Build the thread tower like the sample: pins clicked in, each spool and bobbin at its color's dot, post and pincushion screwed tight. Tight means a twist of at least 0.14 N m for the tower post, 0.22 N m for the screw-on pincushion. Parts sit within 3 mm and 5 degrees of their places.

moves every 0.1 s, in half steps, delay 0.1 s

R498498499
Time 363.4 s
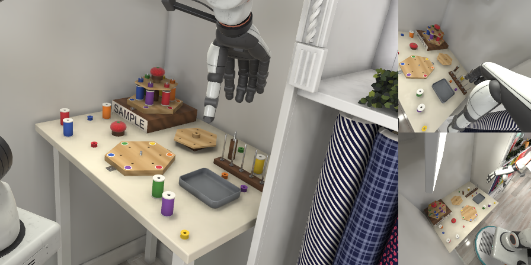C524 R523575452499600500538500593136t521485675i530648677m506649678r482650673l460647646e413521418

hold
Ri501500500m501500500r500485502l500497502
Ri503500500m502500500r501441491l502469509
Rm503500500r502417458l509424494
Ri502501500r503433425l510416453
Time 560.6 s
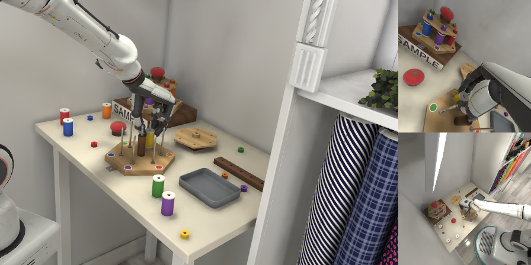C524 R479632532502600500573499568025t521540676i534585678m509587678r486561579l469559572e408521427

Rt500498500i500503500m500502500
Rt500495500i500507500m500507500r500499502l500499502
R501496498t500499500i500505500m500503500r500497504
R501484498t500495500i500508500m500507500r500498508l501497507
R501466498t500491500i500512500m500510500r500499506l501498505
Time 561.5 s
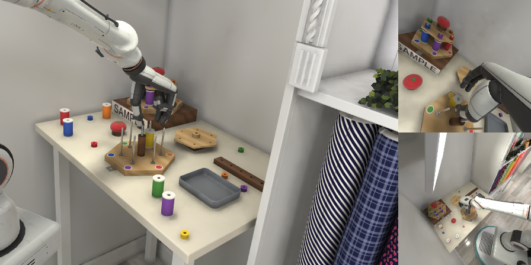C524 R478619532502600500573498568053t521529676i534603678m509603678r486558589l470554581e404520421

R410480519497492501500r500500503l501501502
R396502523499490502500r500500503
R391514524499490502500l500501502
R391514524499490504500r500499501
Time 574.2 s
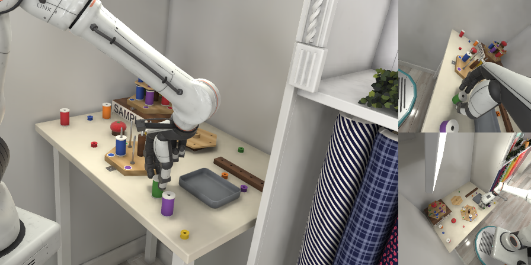C524 R492637471500600500462500592034t522538677i534592678m509594678r486557594l470556585e421522422

Rt499504500i500494500m500495500
R500500500t499505500i500494500m500495500
Rt499500500i500499500m500495500
Rm500495500
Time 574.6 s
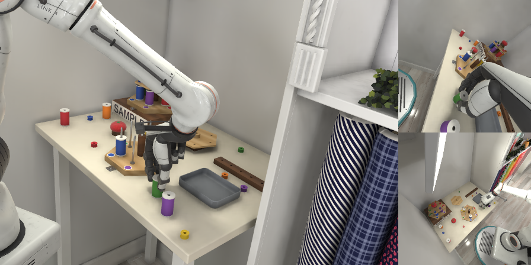C524 R492638471500600500462500592025t521541677i534586679m509588678r486557594l470556585e421522422

R498500499t501506499i499496499m500499500l500500499
Rt502513497i499493498m500498498r500500497l500500497
Rt502515497i499493498r500500496l501500496
R500498500t501513497m500496498r500500496l501501496
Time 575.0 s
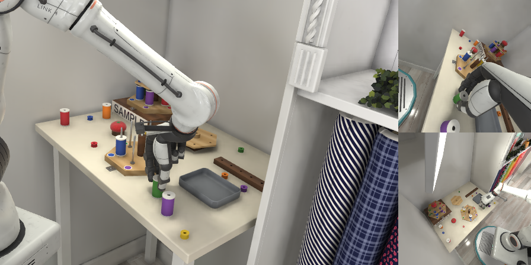C524 R492638471500600500462500592023t521542677i534586678m509587678r486557592l470556583e421522422

R500484500r500500496l501501496
R497466501i498493498r500500496l501501497
R495444509t502512497r500501496l500501497
R490430518r500501496l500501497
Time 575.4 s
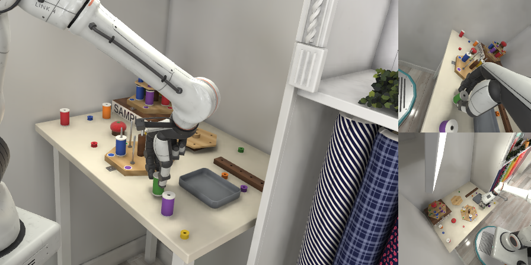C524 R491633471500600500462500592023t520542677i534586679m509587678r486557586l470557578e417521422

R483422534t502513497i499492498m500495498r500501496l500501497
R475424551t502514496i499491497r500501496l500501497
R468436567t502515496m500494498l500501497
R464450579t502516496i498490497r499502498
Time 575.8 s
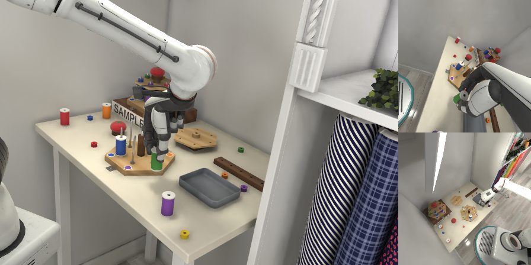C524 R487616480501600500462501592023t520543677i534586678m509587678r486559581l469559574e409520421

R460462584m500493497
R460468586
R460470586r500502499
R459470588
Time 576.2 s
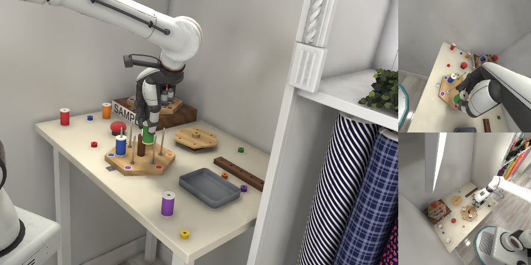C524 R478608498500600498462502592022t520543677i534585679m509587677r486560580l469559573e407520421

R460474586
R461476580
R466478571
R471482562
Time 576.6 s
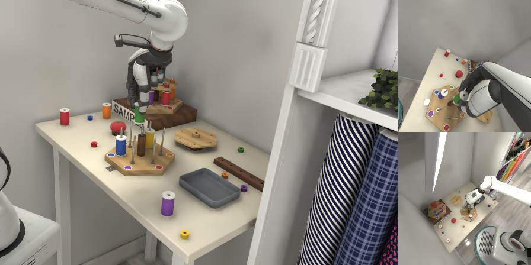C524 R469603517500600498462502592022t520543677i534585679m509587677r486561580l469559572e408520423

R478490550
R481496540504500501500
R488504525
R494508513
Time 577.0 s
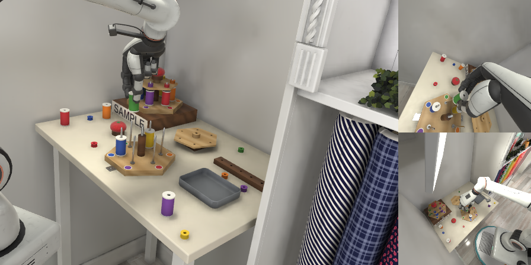C524 R464601527500600499462501592022t520543677i534585679m509587677r486561580l469559572e410521426

R499506502
Rt503516496m499494498
R501500498
hold
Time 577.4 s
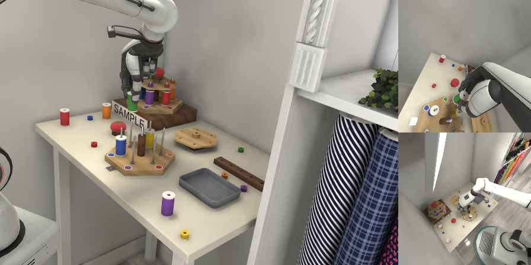C524 R464602528500600500462500592022t520543677i534585679m509587678r486561580l469559572e410521426

hold
hold
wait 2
R501526498501500503500
R501550496501500504500
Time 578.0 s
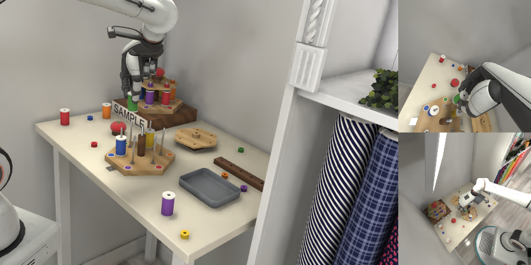C524 R464602528500600500462500592022t521543677i534585679m508587678r486561580l469559572e410521426

R503548497
R501532496
R497536497
R496548499
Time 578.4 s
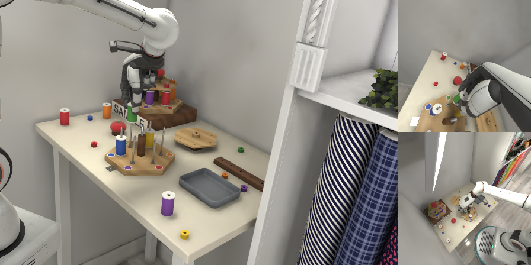C524 R464612528498600500462499592022t521543677i534585679m508587678r486561580l469559572e412521428

R496560499
R496562499
R496556499
R497546497
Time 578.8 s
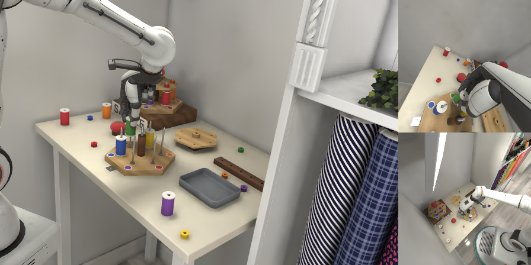C524 R463626528498600500462499592022t521543677i534585679m508587678r486561580l469559572e415522431

R499532497
R499522497
R499510497
R498502499
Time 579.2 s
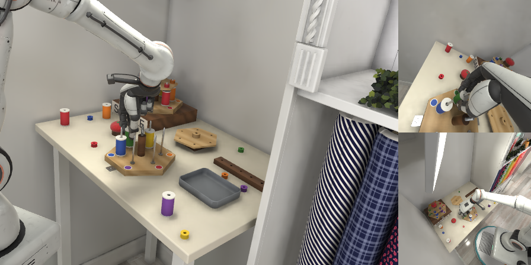C524 R463632528498600500462499592022t521543677i534585679m508587678r486561580l469559572e417522433

hold
hold
Rt503512497i499493498m500496498
R501498498t501504499i500498499m500498499
Rt500499500i500501500m500501500
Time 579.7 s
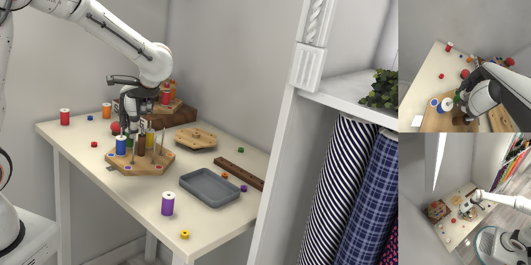C524 R463632528498600500462499592022t521542677i534585679m509587678r486561580l469559572e417522433

Rt500499500i500501500m500501500
Rt500498500i500502500m500502500
Rt500498500i500502500m500503500
Rt500495500i499507500m500506500r500499502l500499502
R498498499t500495500i499509500m500507500r500500505
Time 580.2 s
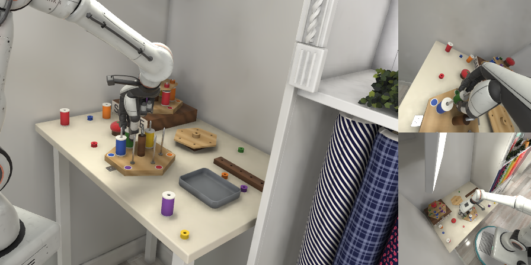C524 R463632528498600500462499592028t521539677i535588679m509589678r486561580l469559572e417522433

R498496499t501502500i499503500m500501500r500497508l501497507
R499482497t501498500i500504499m500504500r500499504l501499504
R501464498t501493500i500508499m500508500r500496506l502497505
R500440500r500497505l501498504
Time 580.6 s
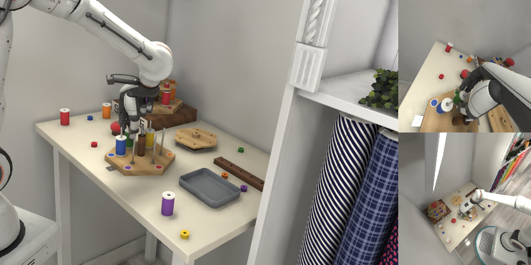C524 R463630528498600500462499592039t521536677i534596678m509596678r486559587l469557578e415522431

R499426504t500496500
R487432527r500500503l500500502
R471452558r500501502l500501502
R459484581r500501502
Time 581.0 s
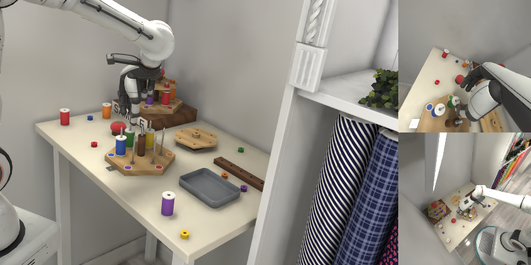C524 R462617530498600500462499592052t521530677i534603678m509603678r486556592l470554582e413521429

R455506593501500498500l500501502
R453518594
R452518596
R452518596
